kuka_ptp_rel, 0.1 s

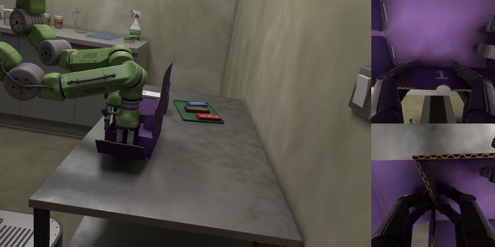R joints -13 6 29 71 132 131 57, 521 -95 16, 3 1 -100, 3 100 1, 0, tips 18 1 141, 18 14 144, -18 7 142, -18 -7 142. L joints -25 -16 63 56 131 131 -115, 450 32 41, 1 2 -100, -3 -100 -2, 71, tips 19 45 147, 18 -42 147, -18 -40 147, -18 40 147. Torso joints 717. Base. Camera 693 -1094 496, 1 94 -34, 99 5 15

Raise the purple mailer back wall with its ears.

L: PTP_REL {A1 0.61, A2 -0.85, A3 4.47, A4 -1.38, A5 -2.64, A6 4.20, A7 -3.54}
L: GRIP(65.6)
L: SET_thumb({thumb_x 0.0, thumb_y -1.6, thumb_z 0.0})
